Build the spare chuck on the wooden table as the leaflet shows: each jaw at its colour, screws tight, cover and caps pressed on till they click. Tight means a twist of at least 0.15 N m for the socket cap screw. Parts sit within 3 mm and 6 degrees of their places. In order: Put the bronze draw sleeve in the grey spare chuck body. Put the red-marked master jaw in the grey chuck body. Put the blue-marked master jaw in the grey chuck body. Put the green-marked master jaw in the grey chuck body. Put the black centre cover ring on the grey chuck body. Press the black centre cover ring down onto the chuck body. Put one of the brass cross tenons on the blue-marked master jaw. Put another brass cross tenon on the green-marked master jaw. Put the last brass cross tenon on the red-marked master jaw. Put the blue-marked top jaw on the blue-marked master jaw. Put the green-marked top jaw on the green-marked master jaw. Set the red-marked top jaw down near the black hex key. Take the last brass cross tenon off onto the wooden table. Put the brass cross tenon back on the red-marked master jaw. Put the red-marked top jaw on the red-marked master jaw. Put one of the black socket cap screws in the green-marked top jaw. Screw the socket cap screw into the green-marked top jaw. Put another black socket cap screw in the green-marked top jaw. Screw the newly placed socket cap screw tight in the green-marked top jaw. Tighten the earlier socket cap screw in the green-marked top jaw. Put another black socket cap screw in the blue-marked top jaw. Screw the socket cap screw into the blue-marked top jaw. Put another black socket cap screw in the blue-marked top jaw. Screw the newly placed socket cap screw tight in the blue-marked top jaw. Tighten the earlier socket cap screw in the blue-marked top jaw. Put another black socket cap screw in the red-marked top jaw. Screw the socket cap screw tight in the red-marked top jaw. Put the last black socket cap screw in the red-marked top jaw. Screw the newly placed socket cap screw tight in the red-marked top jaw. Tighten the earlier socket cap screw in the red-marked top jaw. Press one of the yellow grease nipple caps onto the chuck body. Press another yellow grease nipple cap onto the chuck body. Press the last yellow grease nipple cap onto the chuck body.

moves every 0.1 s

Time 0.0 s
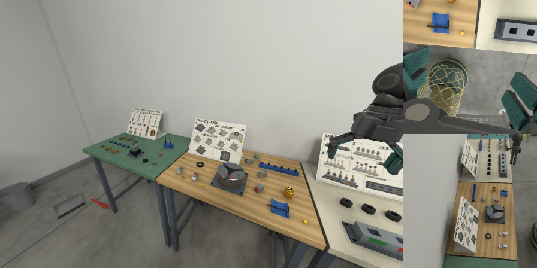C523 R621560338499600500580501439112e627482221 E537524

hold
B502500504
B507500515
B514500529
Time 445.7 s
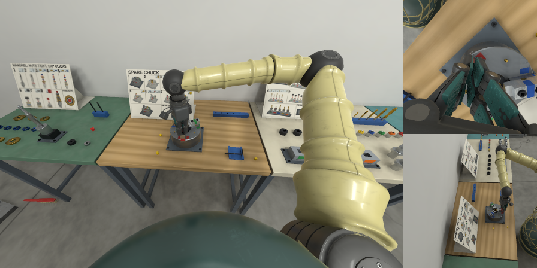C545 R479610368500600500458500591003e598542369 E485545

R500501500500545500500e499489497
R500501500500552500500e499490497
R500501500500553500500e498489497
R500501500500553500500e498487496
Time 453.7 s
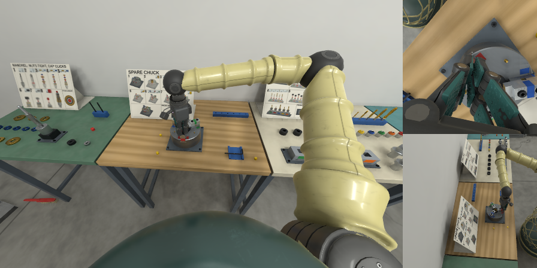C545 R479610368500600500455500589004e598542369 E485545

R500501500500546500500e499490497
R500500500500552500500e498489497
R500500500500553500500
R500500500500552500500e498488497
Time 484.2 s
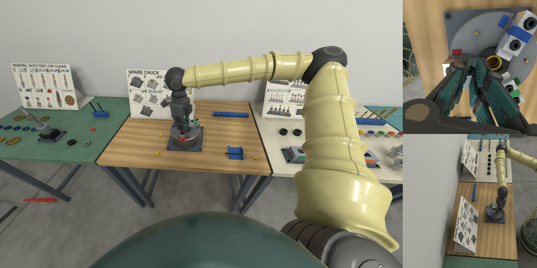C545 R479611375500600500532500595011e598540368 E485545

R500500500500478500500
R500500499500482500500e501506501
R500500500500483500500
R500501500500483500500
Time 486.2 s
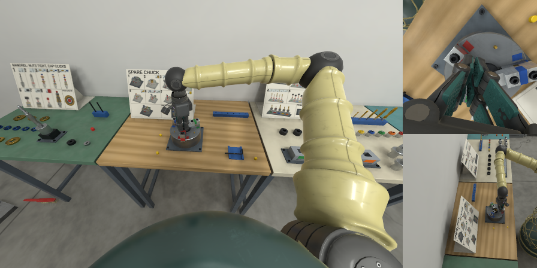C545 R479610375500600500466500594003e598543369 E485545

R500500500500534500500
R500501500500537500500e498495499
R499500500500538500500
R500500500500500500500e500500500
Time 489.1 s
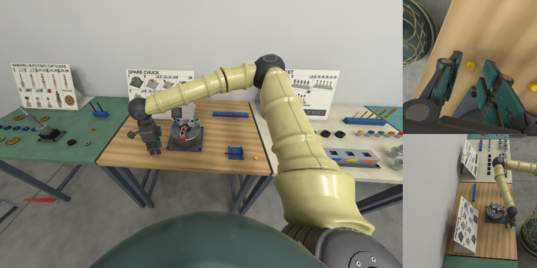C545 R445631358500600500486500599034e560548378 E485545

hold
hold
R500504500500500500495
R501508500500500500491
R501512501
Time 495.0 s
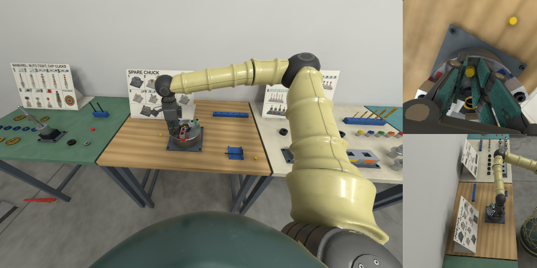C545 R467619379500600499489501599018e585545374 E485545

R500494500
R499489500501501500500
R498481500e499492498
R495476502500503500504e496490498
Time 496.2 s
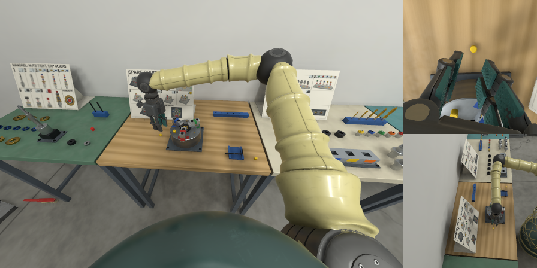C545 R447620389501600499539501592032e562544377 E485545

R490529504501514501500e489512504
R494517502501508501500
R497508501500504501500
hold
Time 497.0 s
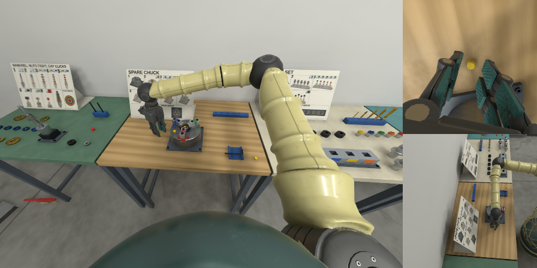C545 R442632390500600500555500583030e558548379 E485545

R500512501
R499513501
R499511500
R500507500e500506501
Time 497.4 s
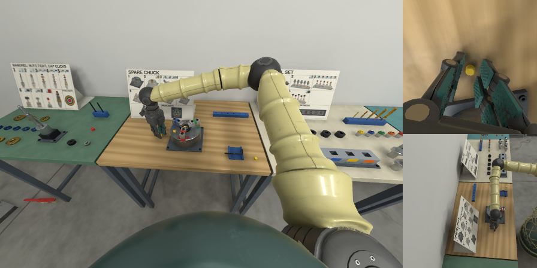C545 R442636391500600499555501583025e557550379 E485545

hold
hold
R500500500501500500475
hold
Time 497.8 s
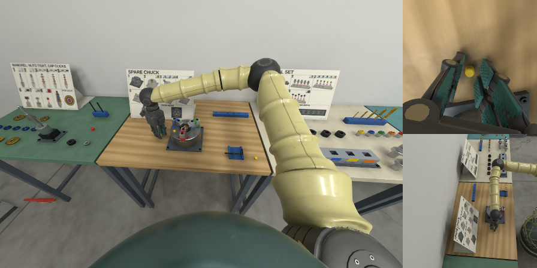C545 R442637391500600500555500583025e558551379 E485545

hold
hold
hold
hold
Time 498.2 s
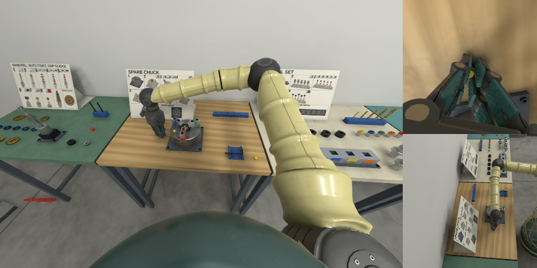C545 R442637391500600500555500583008e558551379 E485545

R500495500
R500490500
R500481499
R500473499e501490498
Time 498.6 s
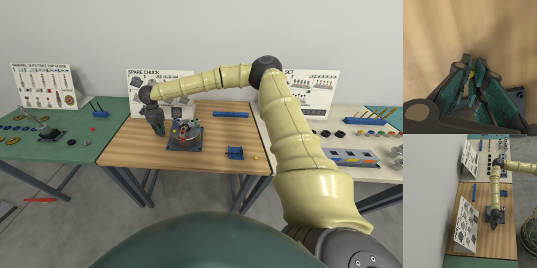C545 R442634391500600500555500583008e558548378 E485545

R501466500e504487497
R504463501e506482495
R510460503e512481494
R517460504e517484494
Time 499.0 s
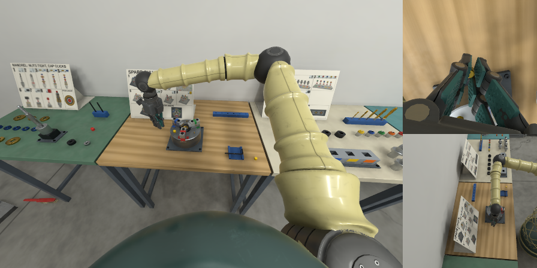C545 R445617391500600501555500583008e562541376 E485545

R525465507e525485493
R533474509e530490493
R540484510e536496493
R545493511e540500492
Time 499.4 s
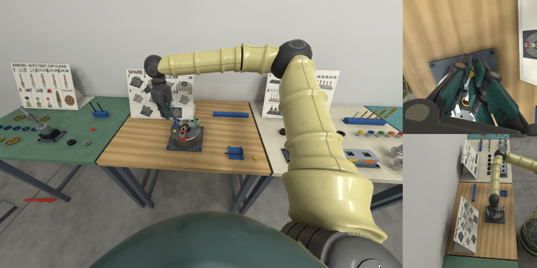C545 R459605395499600500555500583008e576536373 E485545

R547499512e541503491
R545503512e539505491
R536510510e530509494
R526515506
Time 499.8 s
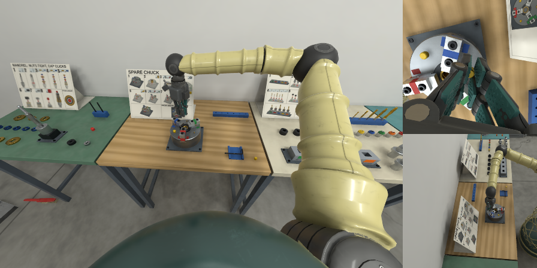C545 R476606399499600500555500583008e593539370 E485545

R514519503
R505518501500500499500
R501514500
R499509500
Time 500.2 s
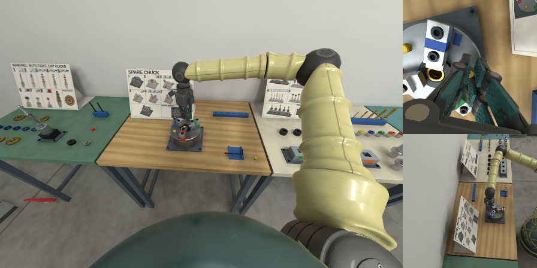C545 R481614401500600500555500583008e596541370 E485545

hold
R500501500
hold
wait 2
R499501499
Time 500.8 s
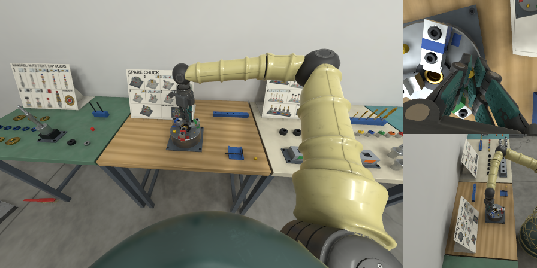C545 R481615401500600500555500583008e595542370 E485545

R499503499499500500500e502505501
R500505499e501508502
R500506500e501505501
R500505500
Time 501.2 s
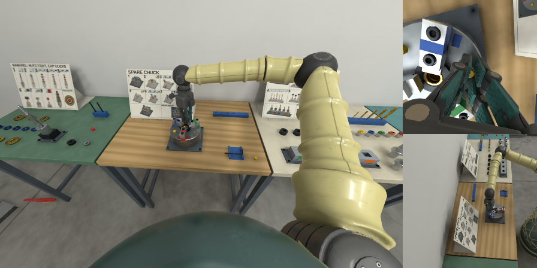C545 R481617401500600499555501583008e595544370 E485545

R499504500
R500505499
R500505499
R500506499
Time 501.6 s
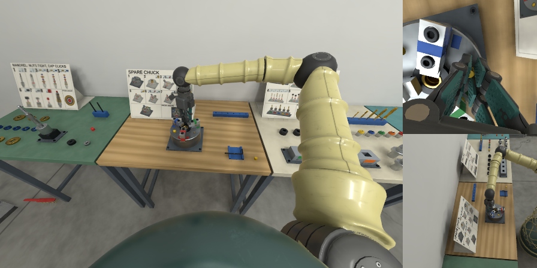C545 R481619401500600499555500583008e595544371 E485545

hold
R500504499
R500502499
R500500499
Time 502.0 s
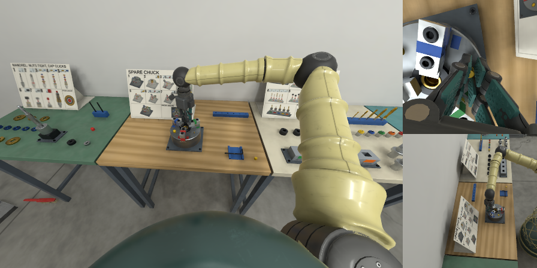C545 R481619401500600500555500583008e595544370 E485545

hold
hold
R500499499500500500510
hold
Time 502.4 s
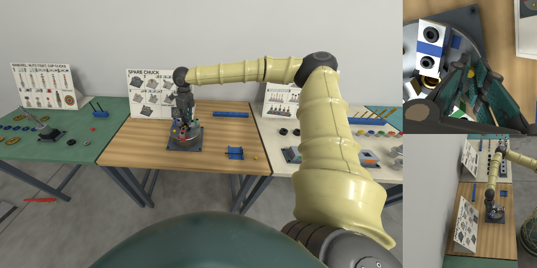C545 R481619401500600500555500583018e595544370 E485545

hold
hold
R500499500
R500494500
R500487500
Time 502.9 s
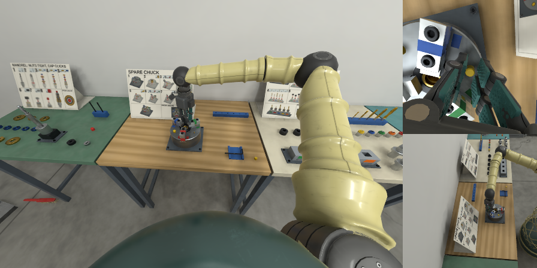C545 R481618401500600499555500583018e595543370 E485545

R501479499e503492497
R506474495501499500503e508493495
R517476489500498500500
R528483484500497500504
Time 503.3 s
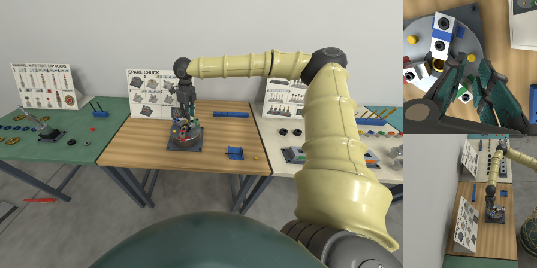C545 R485608398500600500554500584021e600540367 E485545

R539490478500496500500
R546497474500495499503e546505478
R548501473499495499500e549510476
R547505473499495500500e547511474
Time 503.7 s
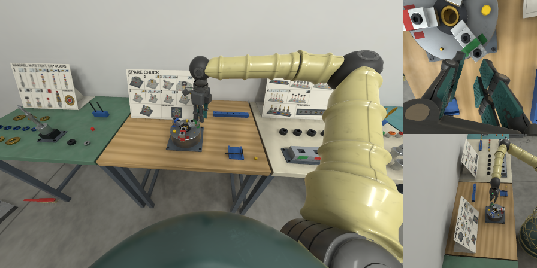C545 R503606388500600501548500588025e619541358 E485545

R546509473499495500503e547513472
R546513473500494499505e544516471
R546516473500494499500e543518469
R546517473499495499503e542521467
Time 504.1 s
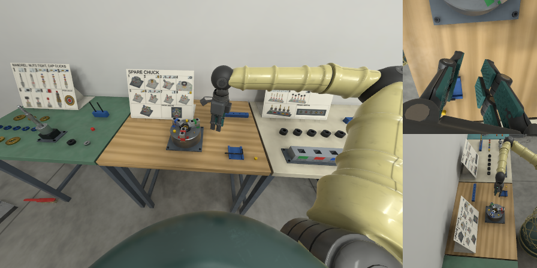C545 R524611376499600501541499591030e639548345 E485545

R546517473499495499500e541522464
R546517474499495499500e539523461
R545517474499495499500e539526458
R545517474499495499500
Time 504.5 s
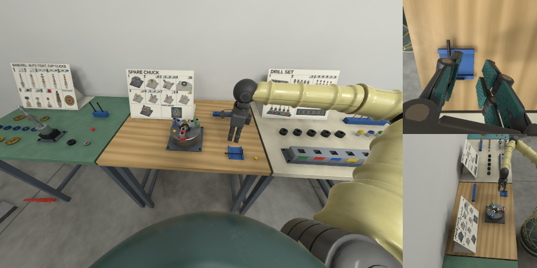C545 R544618365500600500533500594033e658558328 E485545

R546517473500495499500
R545517474500495499500
R541518475499495499500
R534518479499496499500
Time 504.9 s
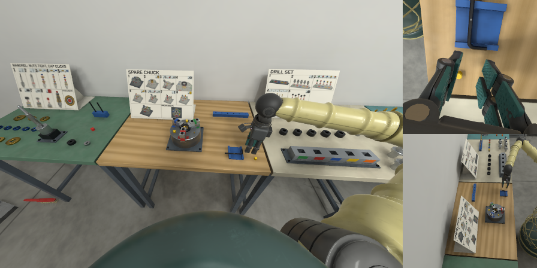C545 R563626353500600500526500597033e672571305 E485545

R523514487500498499500
R512510493500498499500
R504505498
R501501499
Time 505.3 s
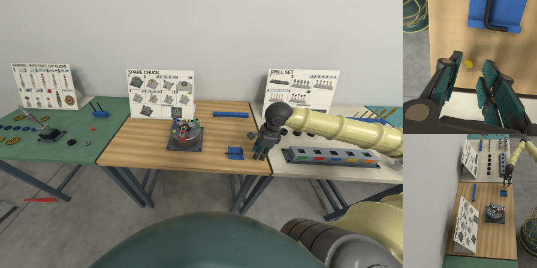C545 R570631350500600500523500597033e676576295 E485545

hold
hold
R498503500500500500496
R498508499500500500491
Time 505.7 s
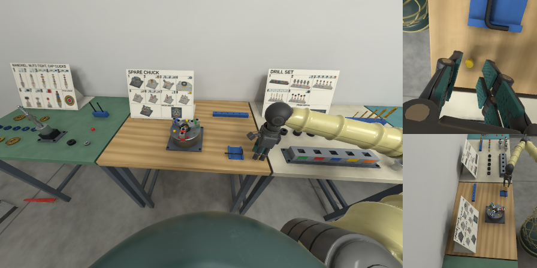C545 R570631350500600500523500597032e676576295 E485545

R498512498
R498514499
R499511499
R499507500
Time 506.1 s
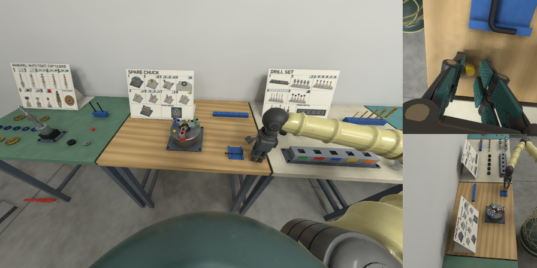C545 R569637349500600500523500597024e676577296 E485545

R500503499
hold
hold
R499500500500500500475
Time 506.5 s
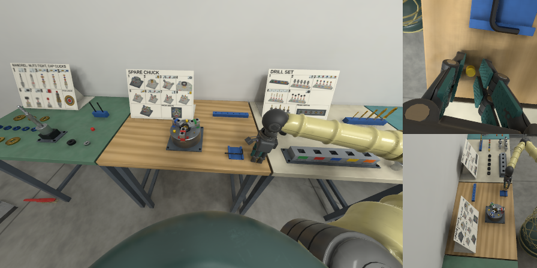C545 R569638349500600500523500597024e676577295 E485545

hold
hold
hold
hold
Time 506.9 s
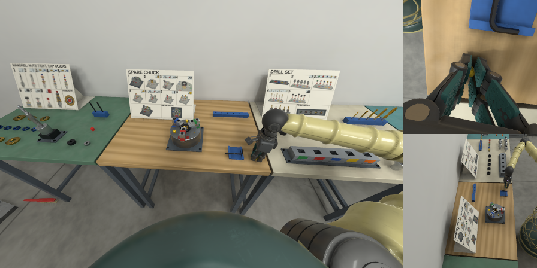C545 R569638349500600500523500597008e676577296 E485545

hold
R499494500
R497488501500498500500
R490479503500492500500
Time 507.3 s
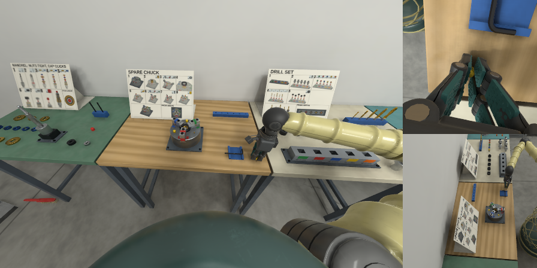C545 R569635349500600500522500598008e676576296 E485545

R482471506500486500500
R470471511499481500500
R459475515499478500500
R453479517500476500500e467469555
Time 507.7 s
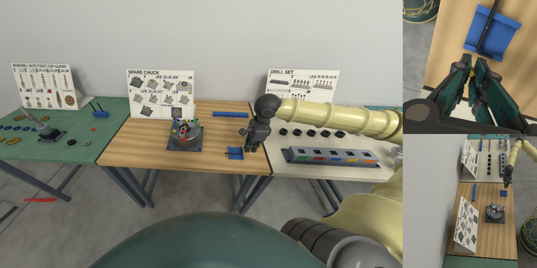C545 R557623354500600500495500600008e668566312 E485545

R451481517500475500500e465472553
R451482517500476501500e462474549
R450482519500476501500e459475547
R450482519500476501500
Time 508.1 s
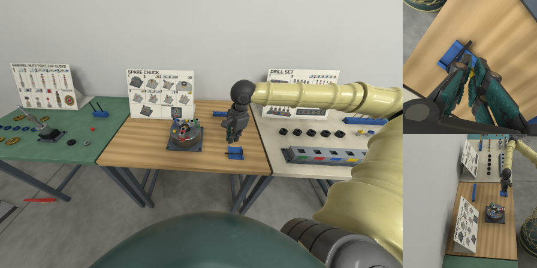C545 R535615362501600500459501591008e651554334 E485545

R450482518500475500500
R450482517501475500500
R450483517501476501500e455484533
R450487518500476501500e455491532
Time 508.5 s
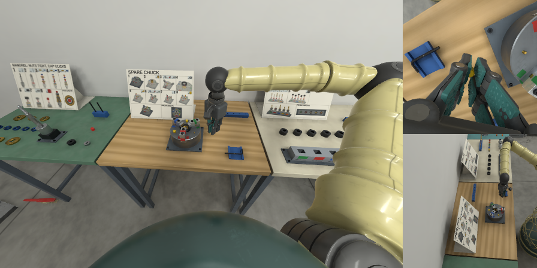C545 R514607370501600500429501570008e631544351 E485545

R451492518500476501500
R457501517500479501500
R466511512501483501500
R480519507501489501500e482510513
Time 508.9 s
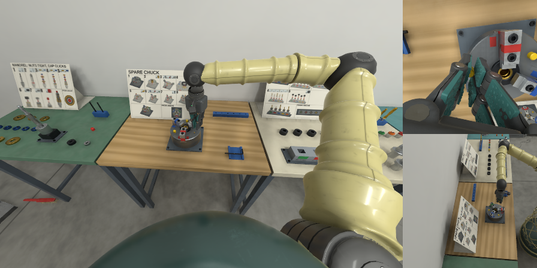C545 R495607376501600499410501544008e613542362 E485545

R492521504501495501500
R498517502
R500511500500500500500
hold
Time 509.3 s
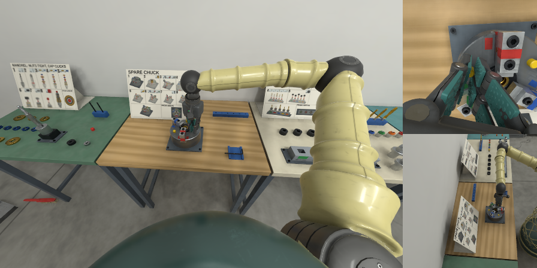C545 R493614377500600500408500540008e611545364 E485545

hold
hold
R500500500
hold
hold
